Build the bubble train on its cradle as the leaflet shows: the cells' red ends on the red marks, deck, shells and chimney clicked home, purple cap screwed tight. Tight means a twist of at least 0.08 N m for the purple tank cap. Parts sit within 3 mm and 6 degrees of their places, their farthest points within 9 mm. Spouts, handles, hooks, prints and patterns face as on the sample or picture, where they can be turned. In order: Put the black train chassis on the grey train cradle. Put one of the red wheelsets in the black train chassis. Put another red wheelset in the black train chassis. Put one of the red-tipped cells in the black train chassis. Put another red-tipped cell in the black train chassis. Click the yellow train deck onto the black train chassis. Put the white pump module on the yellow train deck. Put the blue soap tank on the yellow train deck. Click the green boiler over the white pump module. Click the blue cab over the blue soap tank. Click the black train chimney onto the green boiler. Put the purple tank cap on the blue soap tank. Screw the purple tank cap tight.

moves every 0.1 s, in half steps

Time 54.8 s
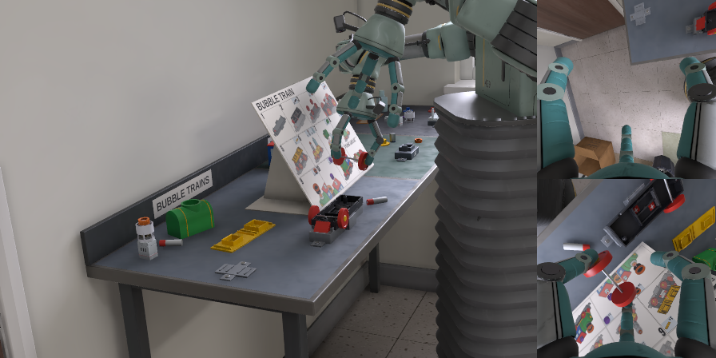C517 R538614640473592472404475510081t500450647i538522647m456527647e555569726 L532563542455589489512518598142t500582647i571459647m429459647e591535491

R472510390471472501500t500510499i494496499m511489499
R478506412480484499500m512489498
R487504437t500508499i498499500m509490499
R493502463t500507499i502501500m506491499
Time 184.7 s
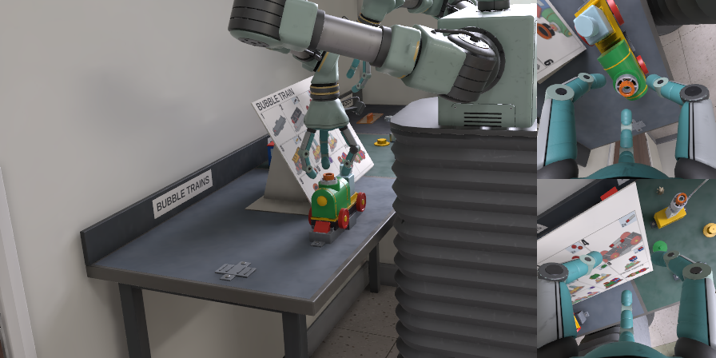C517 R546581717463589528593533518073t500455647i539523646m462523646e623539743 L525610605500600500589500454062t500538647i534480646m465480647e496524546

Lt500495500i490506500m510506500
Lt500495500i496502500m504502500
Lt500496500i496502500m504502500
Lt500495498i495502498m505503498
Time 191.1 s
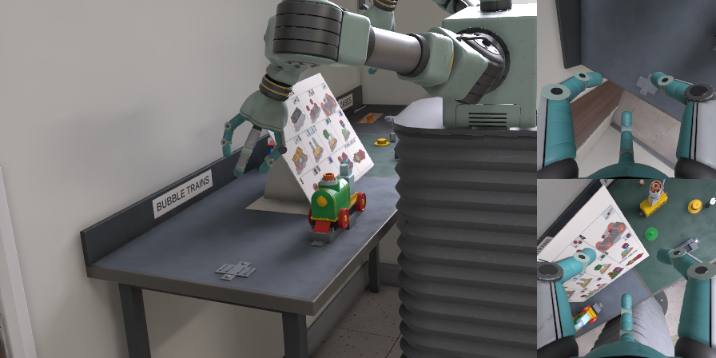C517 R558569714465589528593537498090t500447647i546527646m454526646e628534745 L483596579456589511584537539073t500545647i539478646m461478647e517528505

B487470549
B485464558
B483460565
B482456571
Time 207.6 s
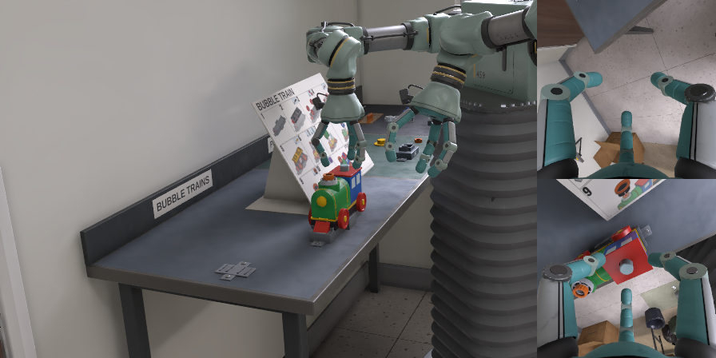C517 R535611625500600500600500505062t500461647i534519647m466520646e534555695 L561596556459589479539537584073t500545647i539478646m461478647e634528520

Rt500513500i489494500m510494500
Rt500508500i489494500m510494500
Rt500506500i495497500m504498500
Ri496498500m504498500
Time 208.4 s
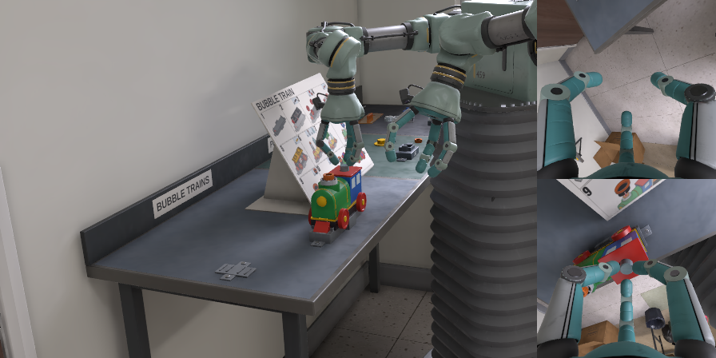C517 R535611625500600500600500505021t500481645i515509644m483510644e534555695 L561596556459589479539537584073t500545647i539478646m461478647e634528520

R501526503t500495502
R501532503
R501534503
R503534504i501500500
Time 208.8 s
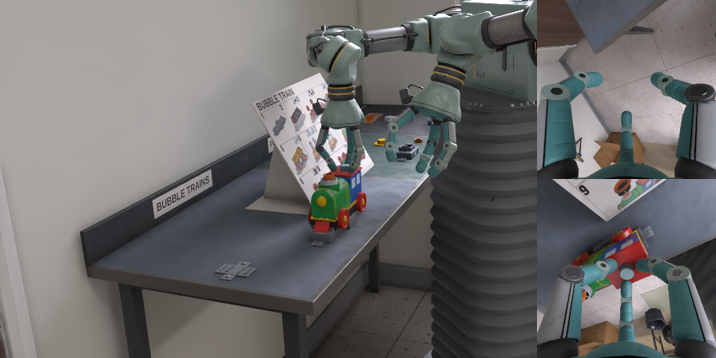C517 R535614625500600500600500505031t500477646i520512646m479512646e534557695 L561596556459589479539538584073t500545647i539478646m461478647e634528520

R503540504
Rm500500501
Rt500502500i497498500m503498500
Rt500508497i490494496m510494496
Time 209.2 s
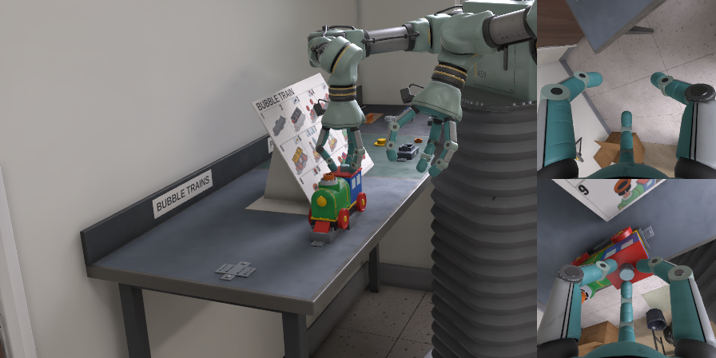C517 R535615625499600500600501505031t500477646i521512645m479512645e534558695 L562596556459589479539538584073t500545647i539478646m461478647e634528520

Rt500515494i482489492m518490492
Rt500518493i479487489m521488489
Rt500514495i484490492m515491492
R506524505t500507497i487493494m512494494
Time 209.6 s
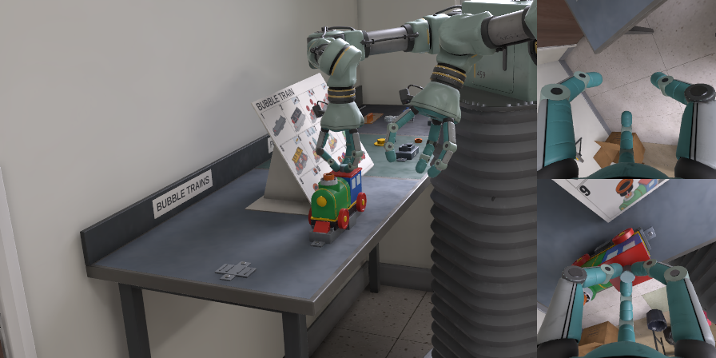C517 R534616625498600500600502505015t500485642i514507642m486507642e534558695 L561596556459589479539537584073t500545647i539478646m461478647e634528520

R506516505t500499501i496498499m504499499
R504504505t500490504i506504504m493505504
R504488505t500487505i510507505m490507505
R504476505t500486505i512508505m488509505
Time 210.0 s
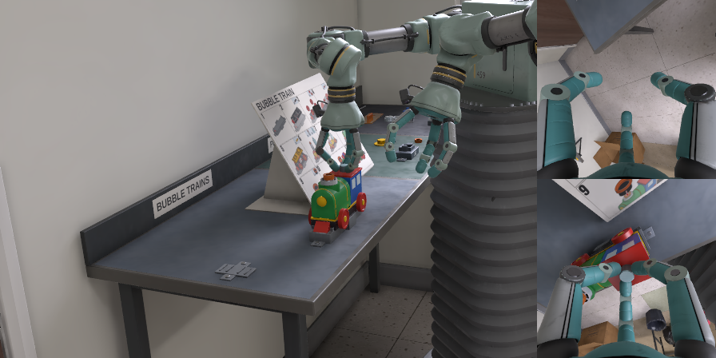C517 R535615625499600500600501505021t500481643i516508643m484508643e534558695 L561596556459589479539537584073t500545647i539478646m461478647e634528520

R504470505t500486504i512509504m488509504
R503470504t500493502
Rt500500501i501501500m499501500
Rt500503500i498498500m502498500
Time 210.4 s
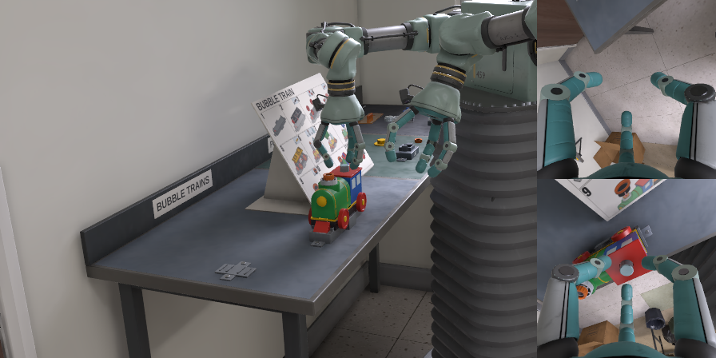C517 R535612625500600500600500505047t500469648i527516647m473516647e534555695 L561596556459589479539537584073t500545647i539478646m461478647e634528520

Rt500503499
Rt500502499
hold
hold
R504486502497498501500t500492500i507504500m493504500
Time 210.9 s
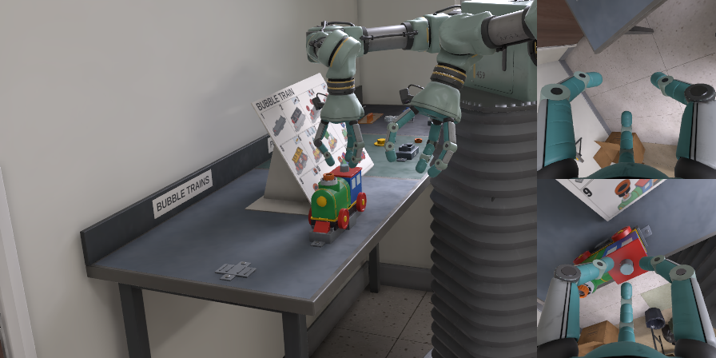C517 R535611625500600500600500505041t500472647i525514647m475514647e534555695 L561596556459589479539537584073t500545647i539478646m461478647e634528520

R504470502495496504500t500484500i514508500m486508500
R503446504489490512500t500482500i516509500m484509500
R503428506479482523500
R505408507469472538500
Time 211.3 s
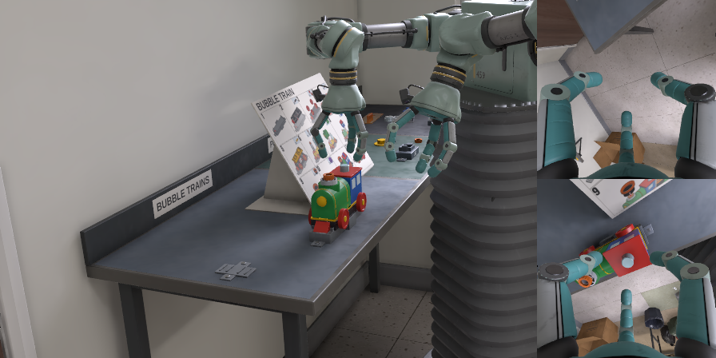C517 R535606625496600497600504508072t500456647i538522647m462522647e534551698 L561596556459589479539537584073t500545647i539478646m461478647e634528520

R505394507462464550500
R507394508463464553500
R505400507468466549500
R505418507479476536500
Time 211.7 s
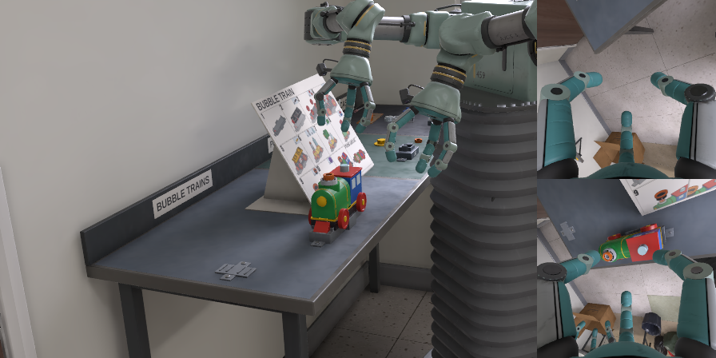C517 R535589625472592474591534524079t500452647i541524647m459524647e533544708 L561596556459589479539537584073t500545647i539478646m461478647e634528520

R504438505486486522500
R503460504493494512500
hold
hold
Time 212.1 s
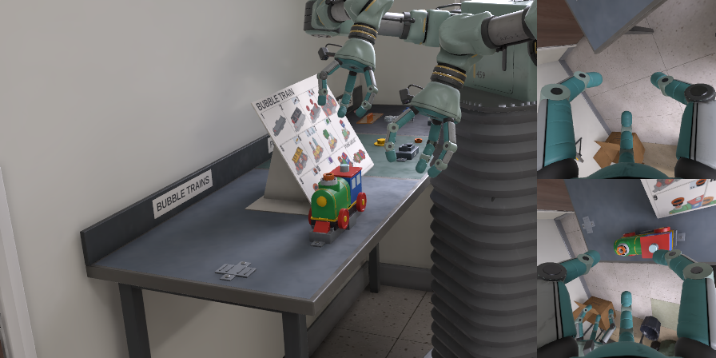C517 R535581625465587467585545527079t500452647i541524647m459524647e534539710 L561596556459589479539537584073t500545647i539478646m461478647e634528520

hold
hold
hold
B499500496
B497500489
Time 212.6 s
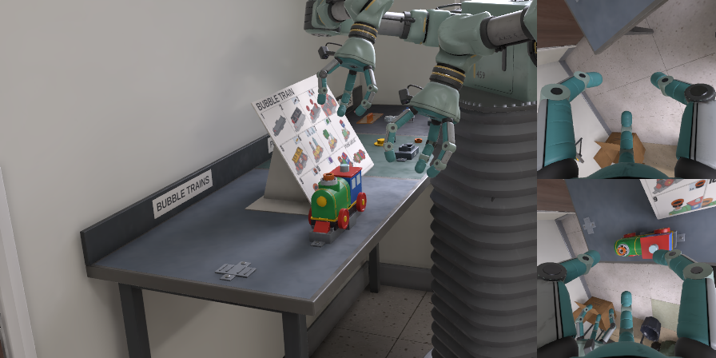C517 R535581626464587467585545526079t500452647i541524647m459524647e534539711 L560596556459589480540537584073t500545647i539478646m461478647e634528520

B495500480
B493500472
B491500465
B490501457
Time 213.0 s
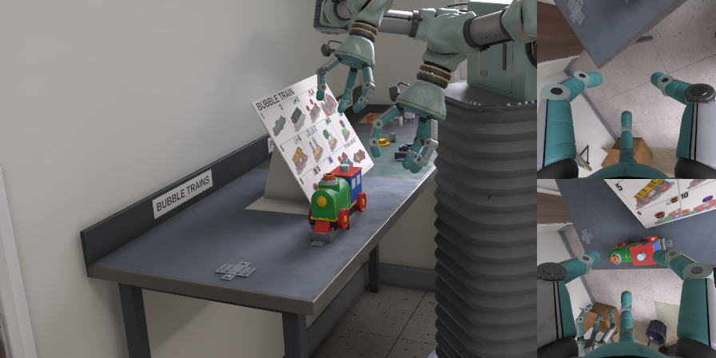C517 R535581635462587470587545520079t500452647i541524647m459524647e541539721 L556596564458589483546537581073t500545647i539478646m461478647e626528523

B488501450
B486501444
B485500438
B484501432
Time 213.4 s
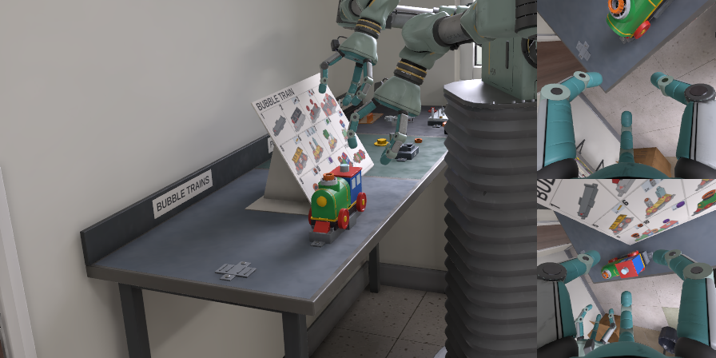C517 R539581659457587478589545503079t500452647i541524647m459524647e558539739 L546596585455589491561537570073t500545647i539478646m461478647e609528530

B482501428
B481501424
B481501421
B480501419
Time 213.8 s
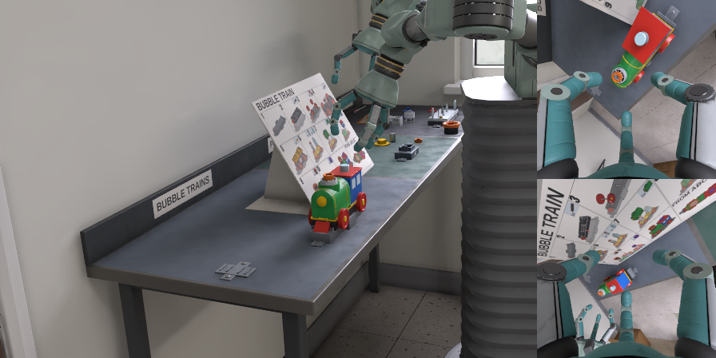C517 R550581686453587488587545482079t500452647i541524647m459524647e586539759 L539596613454589502575537554073t500545647i539478646m461478647e589528543

B480501418
B480502417
B480502416
B480501417
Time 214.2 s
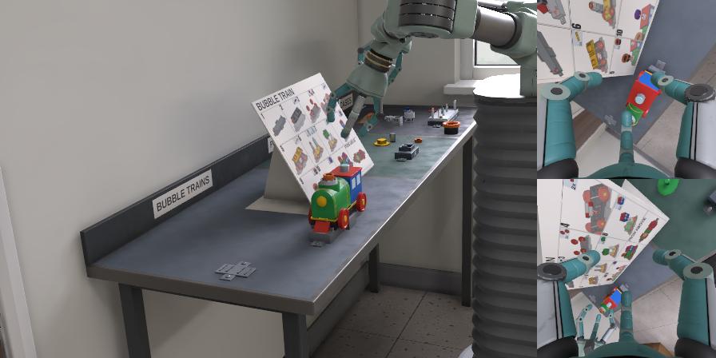C517 R568581711451587500580545461079t500452647i541524647m459524647e621539773 L539596643456589513586537534073t500545647i539478646m461478647e570528564

B480501419
B480501422
B481501425
B483501429
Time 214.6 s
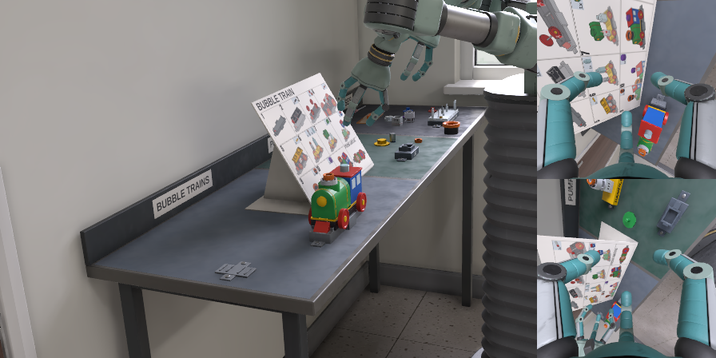C517 R590581730453587512569545443079t500452647i541524647m459524647e657539778 L547596670460589523592538513073t500545647i539478646m461478647e558528587

B484501434
B486501440
B487501446
B488501452
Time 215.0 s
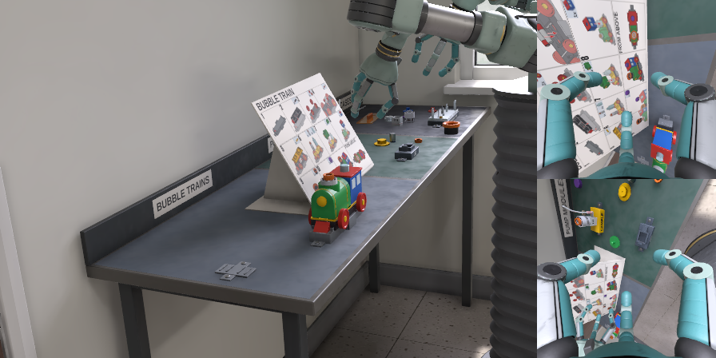C517 R609581741455587520558545432079t500452647i541524647m459524647e685539775 L556596690465589529593537497073t500545647i539478646m461478647e552528606

B490500459
B492500467
B494500475
B496500483
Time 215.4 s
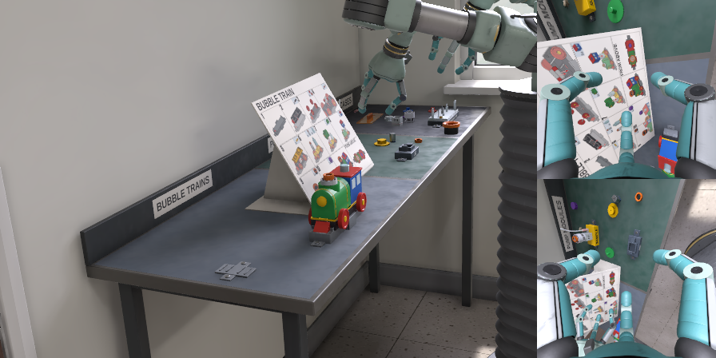C517 R620581745457587524551545427079t500452647i541524647m459524647e700539772 L562596699468589533592538488073t500545647i539478646m461478647e551528618

B498500491
hold
hold
hold
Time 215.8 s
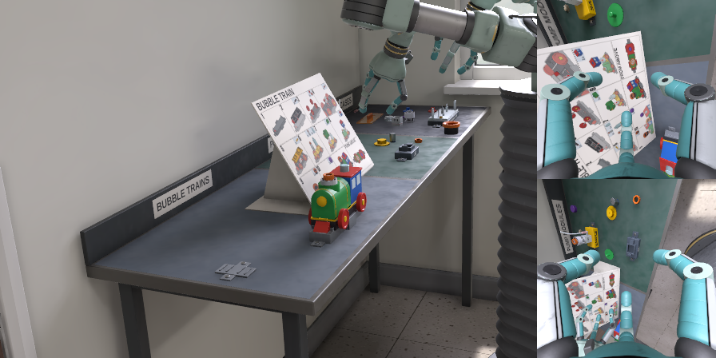C517 R621581745458587524551545426079t500452647i541524647m459524647e702539771 L563596700468589533592537487073t500545647i539478646m461478647e550528619

hold
hold
R507504510
R509514523
R514528545500504497500
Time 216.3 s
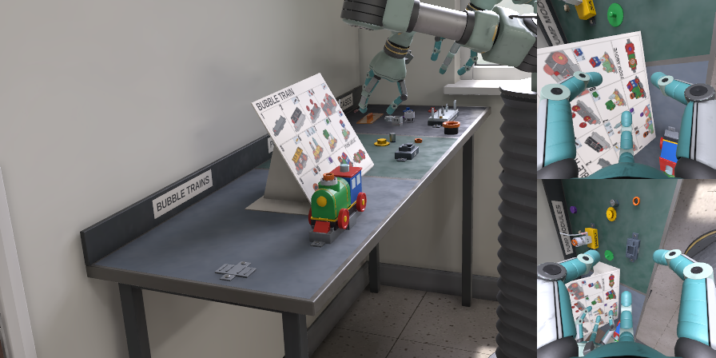C517 R621582746458587524551545427079t500452647i541524647m459524647e703540772 L563596700468589533592537487073t500545647i539478646m461478647e551528619

R519542566500506497500
R524556589501512496500
R529570607504518496500
R533580620506522497500
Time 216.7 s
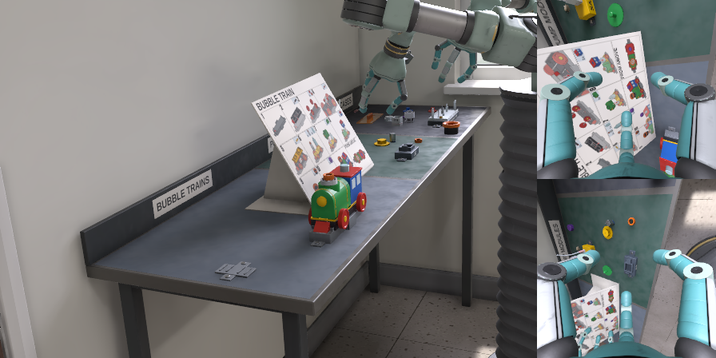C517 R625592761462588528547544424079t500452647i541524647m459524647e710546774 L563596700468589533592537487073t500545647i539478646m461478647e550528619

R536586629506524497500
R536588631504524496500
R536588634501526490500
R534586630500526483500
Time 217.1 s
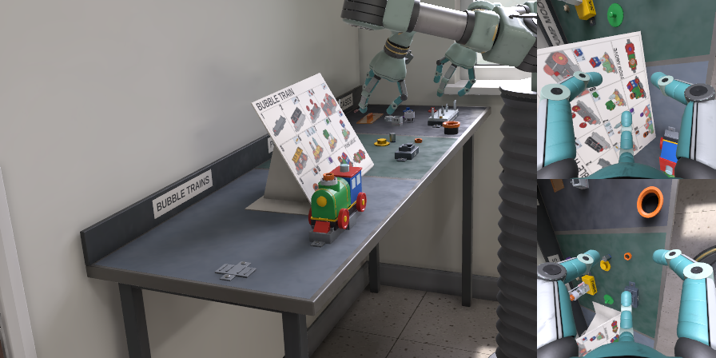C517 R630606782469589534538544419079t500452647i541524647m459524647e717554776 L563596700468589533592537487073t500545647i539478646m461478647e550528619

R533582626499526476500
R529572613499520476500
R526562596497516480500
R520546573499510487500
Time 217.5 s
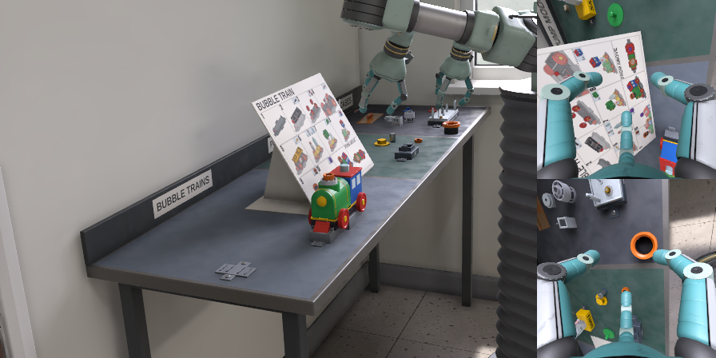C517 R634618800484592535534538414079t500452647i541524647m459524647e715558775 L563596700468589533592537487073t500545647i539478646m461478647e550528619

R516532552
R511518531
hold
hold
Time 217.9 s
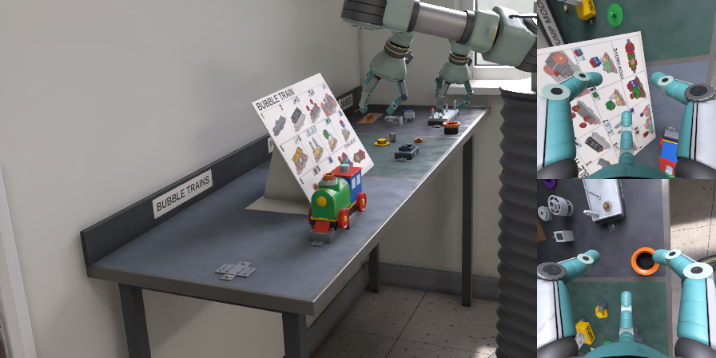C517 R636621805486593535533537413079t500452647i541524647m459524647e714561775 L563596700468589533592537487073t500545647i539478646m461478647e550528619

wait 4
R503498500
R504498501
hold
hold
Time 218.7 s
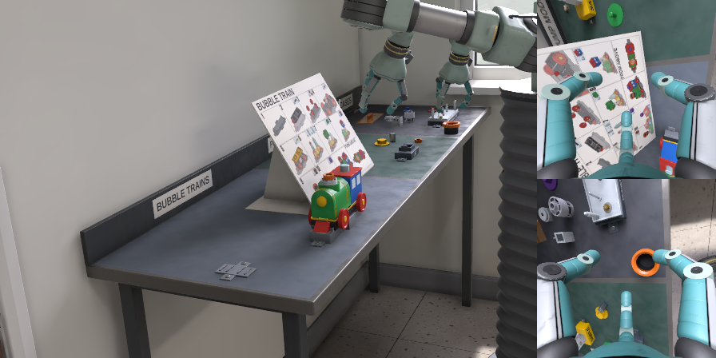C517 R636621806486593535533538413079t500452647i541524647m459524647e714561775 L563596700468589533592537487073t500545647i539478646m461478647e551528619

hold
R506508494
R511522489
R516544484501500499500
R518562482
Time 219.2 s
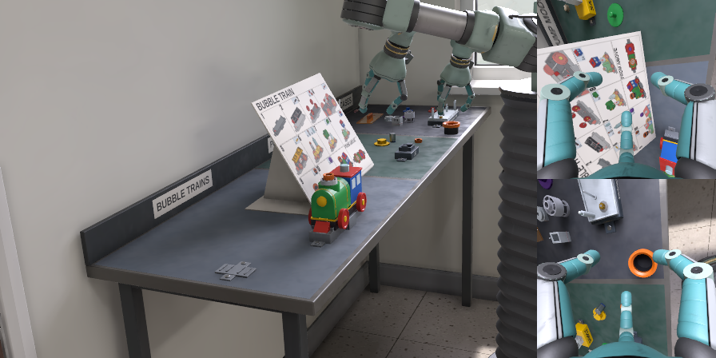C517 R637624805486593535533538413079t500452647i541524647m459524647e715562775 L563596700468589533592537487073t500545647i539478646m461478647e551528619

R516572487
R511572491
R506562494
R504548496
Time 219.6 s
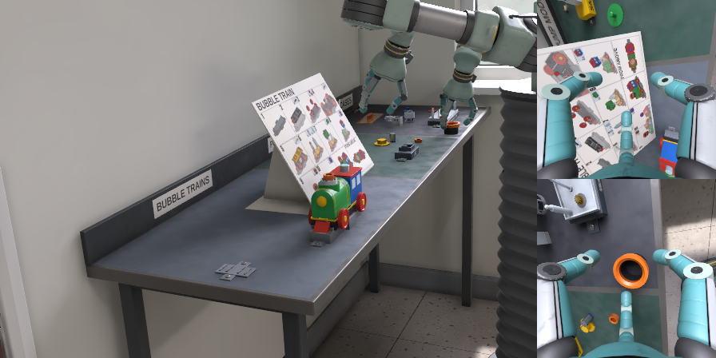C517 R639634803487593536533538414079t500452647i541524647m459524647e716569774 L563596700468589533592537487073t500545647i539478646m461478647e551528619

R503528497
hold
hold
hold
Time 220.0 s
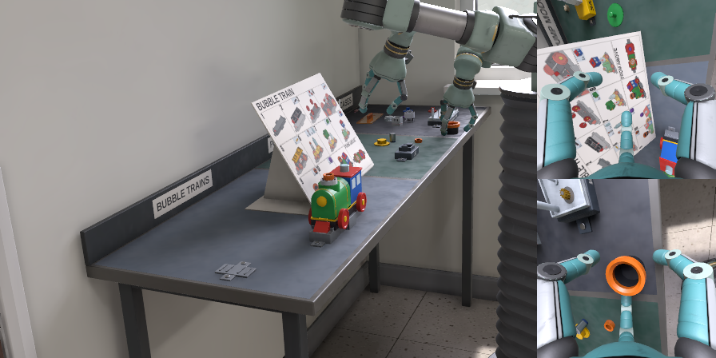C517 R639640803487593536533538414079t500452647i541524647m459524647e716572774 L563596700468589533592537487073t500545647i539478646m461478647e551528619

R501498499
hold
Rt500504500i496498500m504498500
Rt500512500i489494500m511494500
R503500500t500512500
Rt500512500i489494500m511494500
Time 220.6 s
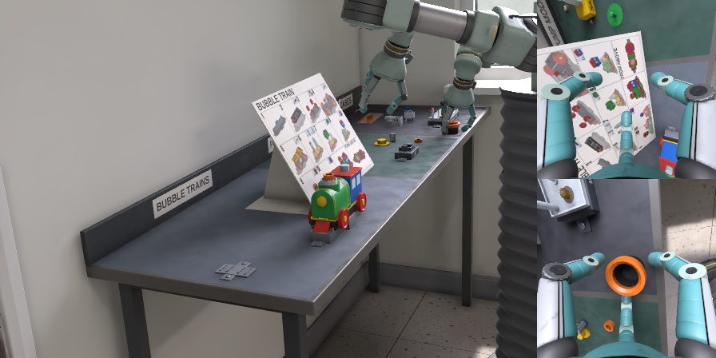C517 R639640803487593536533538414061t500462647i534519647m466519647e716572774 L563596700468589533592537487073t500545647i539478646m461478647e551528619

Rt500506500i495497499m505497499
R501498499t500506499i492496498m508496498
Rt500503500i496498500m504498500
Rt500505500i496498500m504498500
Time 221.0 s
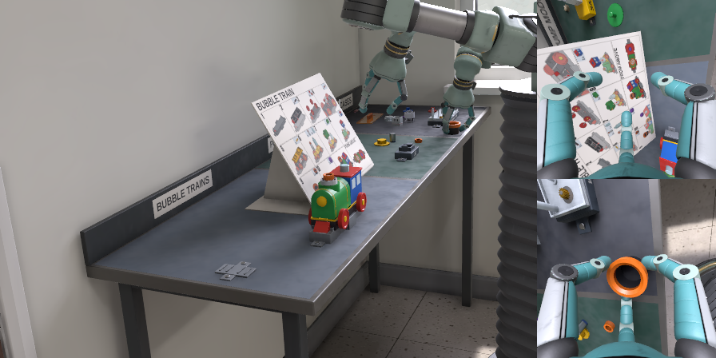C517 R639640803487593536533538414046t500469647i527516646m473516646e716572774 L563596700468589533592537487073t500545647i539478646m461478647e551528619

Rt500505499i494496498m506496498
Rt500512496i486492494m514492494
R501496499t500516493i479488490m521488490
R501484499
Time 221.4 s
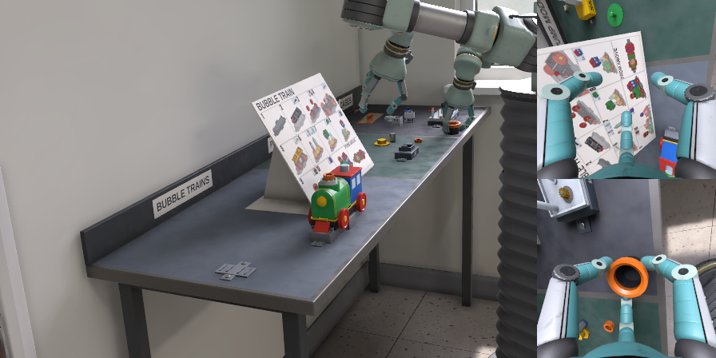C517 R639640803487593536533538414043t500471646i526515646m474515646e716572774 L563596700468589533592537487073t500545647i539478646m461478647e551528619

R501470499i480489491
R501448490500498500500
R499428479500496503500t500513495
R494408455503488508500
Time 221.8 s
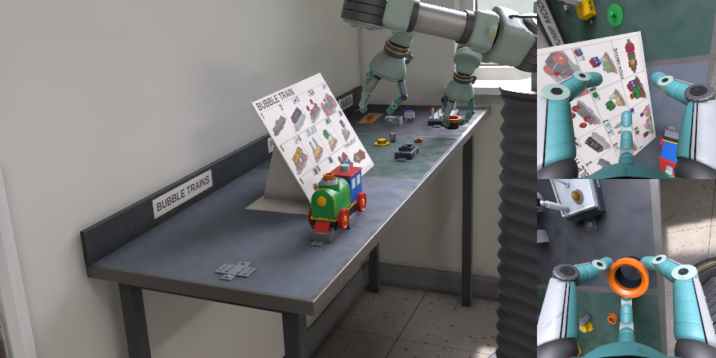C517 R639634802486593535534538414042t500472646i526515646m474515646e716568775 L563596700468589533592537487073t500545647i539478646m461478647e551528619

R490394434504478513500
R487386414507470516500
R484382402507464513500
R481380397507462510500
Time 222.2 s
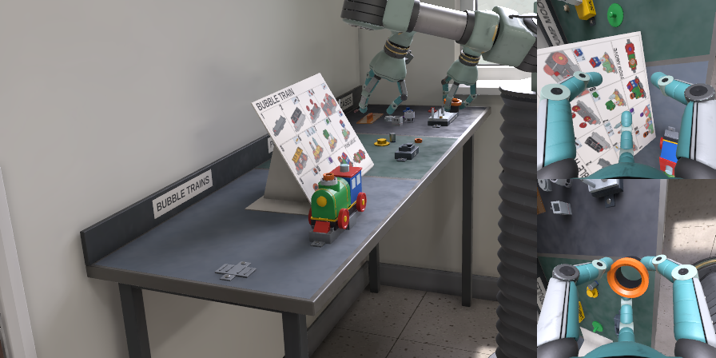C517 R636617791475590536542543420042t500472646i526515646m474515646e721560776 L563596700468589533592537487073t500545647i539478646m461478647e550528619

R480382393507460504500
R480386393506462503500
R481390397504464501500
R484402408504472501500
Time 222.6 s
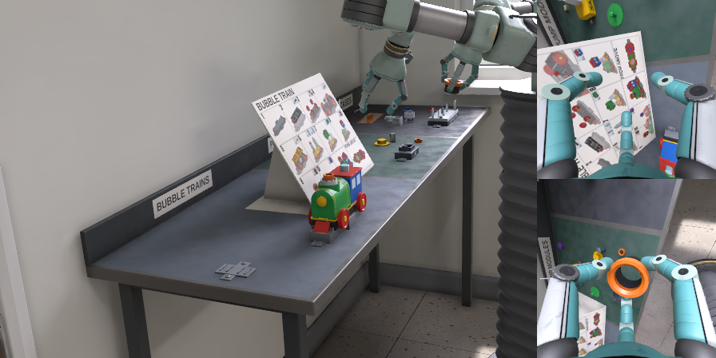C517 R632599774465588533556547432042t500472646i526515646m474515646e720549776 L563596700468589533592537487073t500545647i539478646m461478647e551528619

R487416422501480501500
R490436439501488501500
R493454456
R499472473500496500500i479490491m520490491
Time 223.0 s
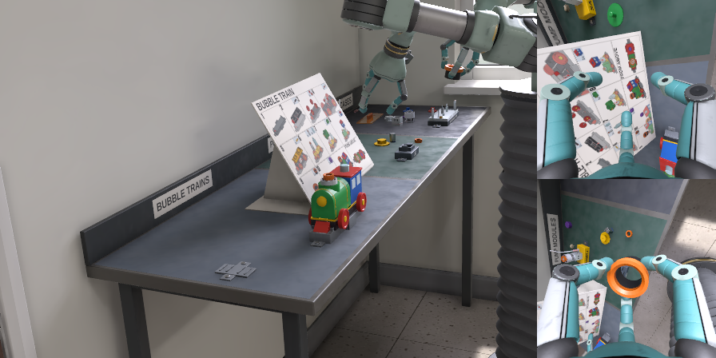C517 R630588763462587531562548438042t500472646i526515646m474515646e716542775 L563596700468589533592537487073t500545647i539478646m461478647e550528619

R500484486
hold
hold
hold
hold
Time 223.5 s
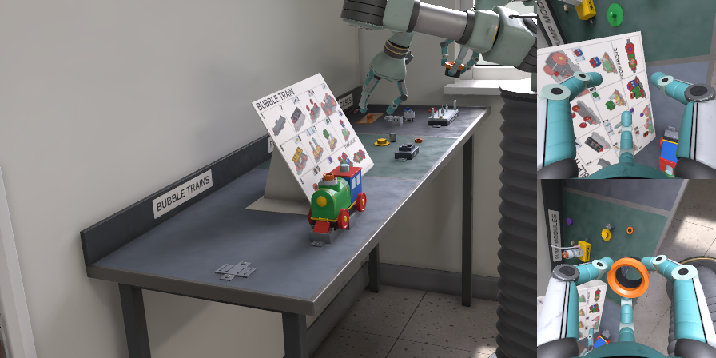C517 R629586762462587530563548439042t500472646i525515646m474515646e715540774 L563596700468589533592537487073t500545647i539478646m461478647e550528619

B501500504
B502500511
B504501519
B505502527
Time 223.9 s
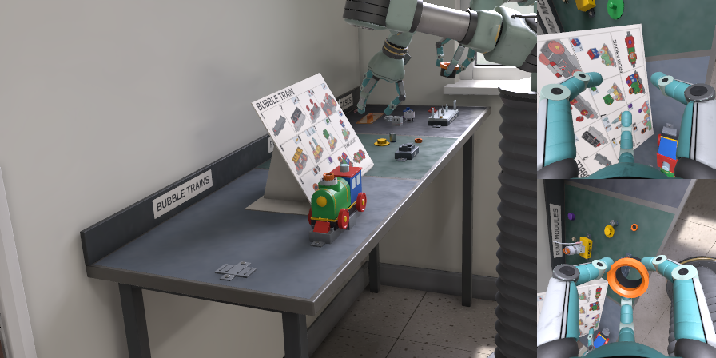C517 R624586760461587528565548441042t500472646i525515646m474515646e710540776 L560596696467589532592538491073t500545647i539478646m461478647e551528616

B507502535
B508502543
B510502550
B511503556
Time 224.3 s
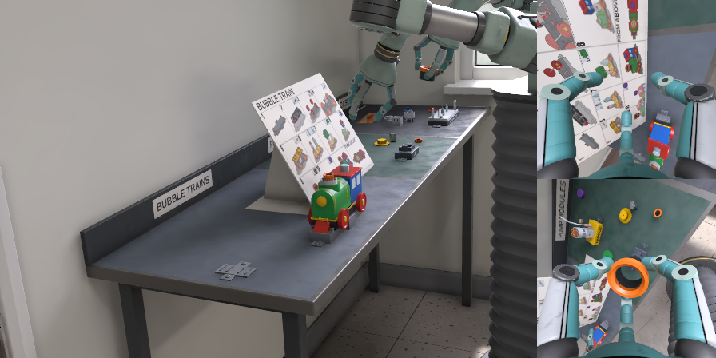C517 R609586754458587524571548449042t500472646i525515646m474515646e691540780 L553596683464589528593537502073t500545647i539478646m461478647e553528601

Rm521490491 B512503561
B512503566
B513504571
B514504575
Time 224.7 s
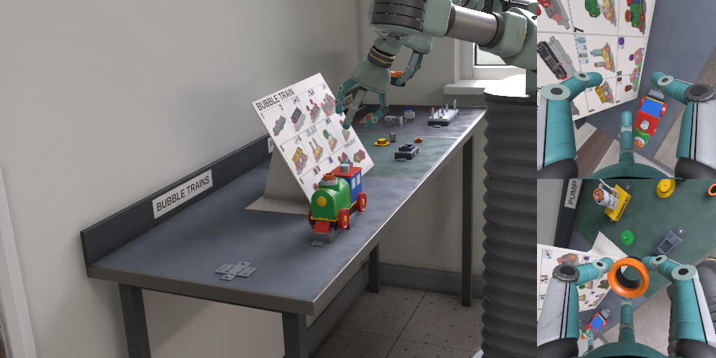C517 R582586737453587514581548466042t500472646i525515646m474515646e661540781 L543596655458589519590538522073t500545647i539478646m461478647e560528579

B515504579
B516505581
B516505583
B516505583
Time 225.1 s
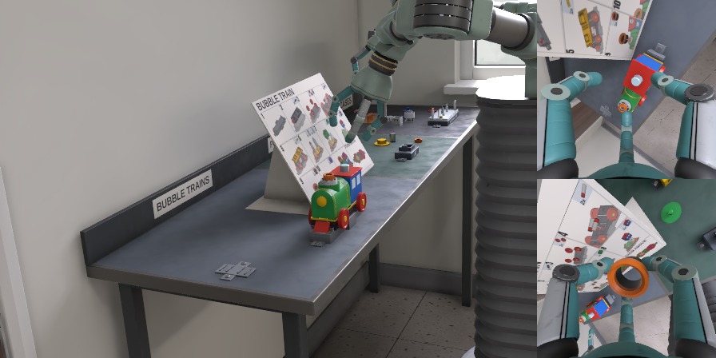C517 R557586713452588502587548487042t500472646i525515646m474515646e624540775 L539596624455589508582537544073t500545647i539478646m461478647e575528554

B516504584
B516504583
B515505582
B515505579
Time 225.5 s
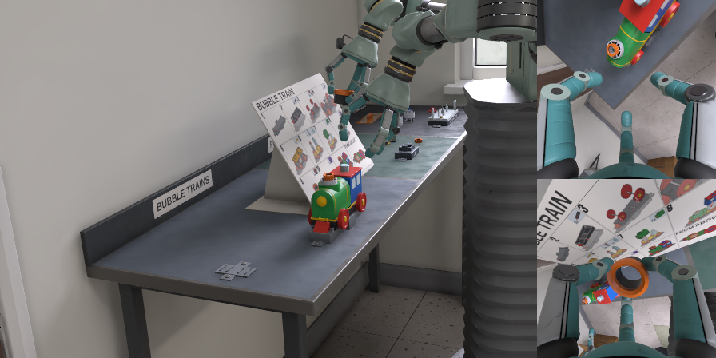C517 R539586683453587490587548509042t500472646i525515646m474515646e588540759 L544596592454589497568537562073t500545647i539478646m461478647e596528533

B514504576
B514504572
B513504568
Rt500512496i479490490m522491490 B512503562
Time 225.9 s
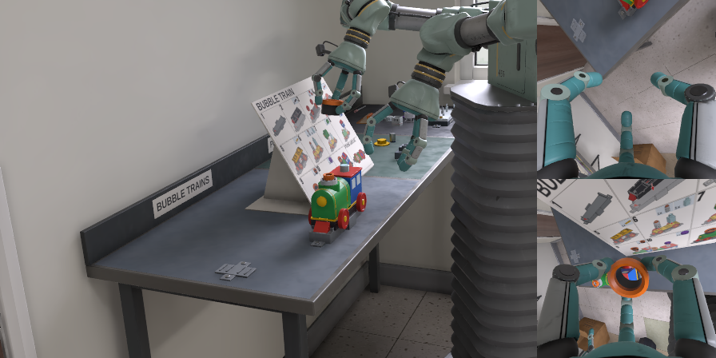C517 R531586657455587481584548525042t500472646i525515646m474515646e561540738 L553596569456589488555537574073t500545647i539478646m461478647e618528519

B511502557
B510502551
B508502544
B507502536
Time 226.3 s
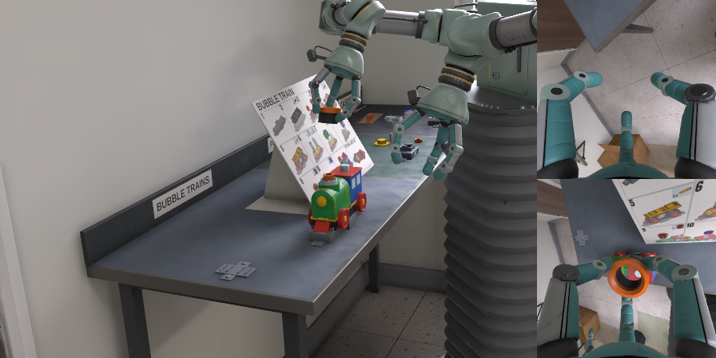C517 R528586633459587474578548539042t500472646i526515646m475516646e545540720 L564596550459589481542537583073t500545647i539478646m461478647e635528513

B505502529
B504501521
B503501513
hold
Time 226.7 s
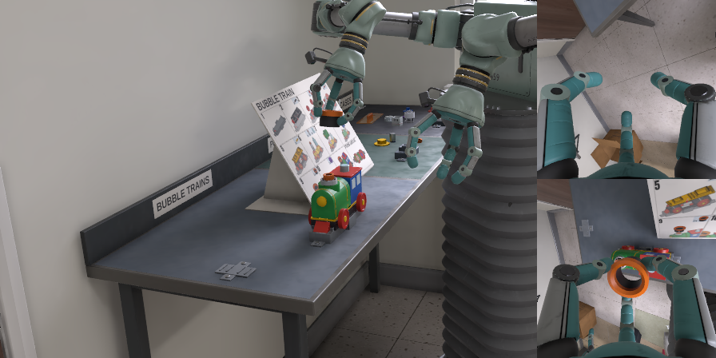C517 R528586625461587472576548543042t500472646i526515646m475516646e539540711 L569596544460589479537537585073t500545647i539478646m461478647e643528510

hold
hold
hold
Ri478491490
hold
